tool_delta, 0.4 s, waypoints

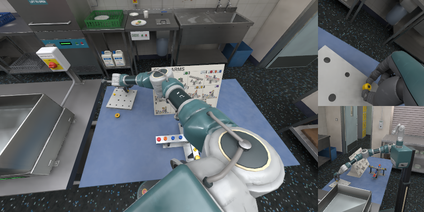R -250 616 592, 0 100 2, 4 -2 100, 3, tips 15 33 124, 16 59 126, 6 44 73, -10 40 65, -21 39 59. Base. Head -35 54. Camera 648, 0 82 58, 100 0 0

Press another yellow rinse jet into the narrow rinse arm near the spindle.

R500500485500500501497t501512496i502489496m500500496r500500496l501501496 B500501500 E503499
